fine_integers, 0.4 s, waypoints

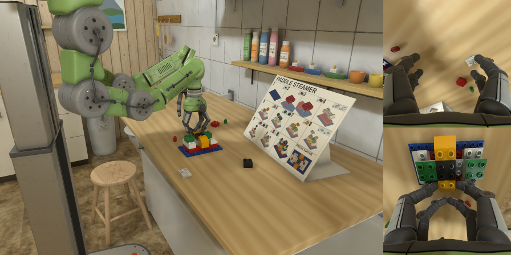R 448 44 924, 0 0 -100, -99 -11 0, 29, tips 18 -23 145, 18 22 146, -18 7 146, -18 -7 146. L 469 237 955, 0 0 -100, 55 84 0, 106, tips 19 61 147, 18 -61 147, -18 -60 147, -18 61 147. Base. Camera 132 -989 1360, 26 89 -36, 96 -29 -2
44840,4448,92401,-23434,20919,-25,2919,1778,-2271,14545,1842,2247,14579,-1842,718,14571,-1842,-706,14566,46918,23657,95473,8999,30094,13,10587,1852,6082,14691,1842,-6105,14715,-1842,-6043,14699,-1842,6070,14702,0,0,0

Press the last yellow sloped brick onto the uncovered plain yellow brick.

44775,4375,93628,-23414,20886,6,4808,1828,-3349,14651,1842,3120,14672,-1842,2460,14640,-1842,-2493,14636,46843,23644,95519,8998,30085,17,8188,1850,5055,14697,1842,-4463,14612,-1842,-4274,14498,-1842,4295,14502,-3,1,-1
